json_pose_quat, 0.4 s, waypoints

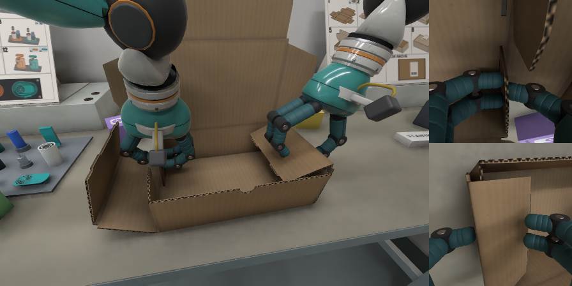R 448 -134 64, -7 34 -94, -18 92 35, 48, tips 0 -33 128, 12 32 131, -12 31 131. L 460 95 40, 30 15 -94, -19 98 9, 0, tips 0 12 129, 12 -5 130, -12 -3 129. Base. Head 0 33. Camera 196 0 253, 84 0 -55, 0 -100 0
{"right": {"position": [0.448, -0.134, 0.064], "rotation": [0.019, 0.097, -0.979, -0.176], "gripper": 0.048, "thumb": [0.000, -0.033, 0.128], "index": [0.012, 0.032, 0.131], "middle": [-0.012, 0.031, 0.131]}, "left": {"position": [0.460, 0.095, 0.040], "rotation": [0.159, -0.087, 0.981, 0.062], "gripper": 0.000, "thumb": [0.000, 0.012, 0.129], "index": [0.012, -0.005, 0.130], "middle": [-0.012, -0.003, 0.129]}, "base": [0.000, 0.000, 0.000], "head": [0.000, 0.579]}

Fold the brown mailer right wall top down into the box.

{"right": {"position": [0.446, -0.133, 0.057], "rotation": [0.007, 0.093, -0.993, -0.073], "gripper": 0.046, "thumb": [0.000, -0.032, 0.129], "middle": [-0.012, 0.032, 0.131]}, "left": {"position": [0.459, 0.094, 0.035], "rotation": [0.156, -0.083, 0.982, 0.064], "thumb": [0.000, -0.006, 0.118], "index": [0.012, 0.010, 0.121], "middle": [-0.012, 0.010, 0.121]}}
